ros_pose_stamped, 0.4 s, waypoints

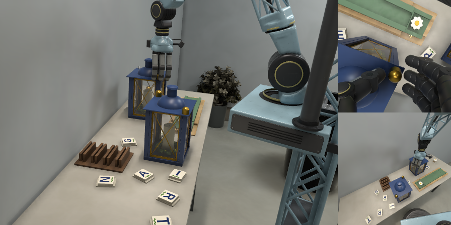R 609 -51 235, 0 0 -100, -62 79 0, 34, tips 0 -29 176, 30 28 178, 0 27 178, -30 27 178. Camera -131 1209 651, 44 -81 -38, -87 -50 7
pose: {position: {x: 0.6095, y: -0.0511, z: 0.2346}, orientation: {x: 0.327, y: -0.945, z: 0.001, w: 0.002}}
gripper: {position: 0.0335}
thumb: {thumb_x: 0.0000, thumb_y: -0.0295, thumb_z: 0.1757}
index: {index_x: 0.0303, index_y: 0.0275, index_z: 0.1780}
middle: {middle_x: 0.0000, middle_y: 0.0274, middle_z: 0.1780}
ring: {ring_x: -0.0303, ring_y: 0.0272, ring_z: 0.1780}

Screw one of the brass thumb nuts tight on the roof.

pose: {position: {x: 0.6092, y: -0.0510, z: 0.2345}, orientation: {x: 0.373, y: -0.928, z: 0.001, w: 0.002}}
gripper: {position: 0.0342}
thumb: {thumb_x: 0.0000, thumb_y: -0.0298, thumb_z: 0.1755}
index: {index_x: 0.0303, index_y: 0.0267, index_z: 0.1780}
middle: {middle_x: 0.0000, middle_y: 0.0275, middle_z: 0.1779}
ring: {ring_x: -0.0303, ring_y: 0.0269, ring_z: 0.1780}
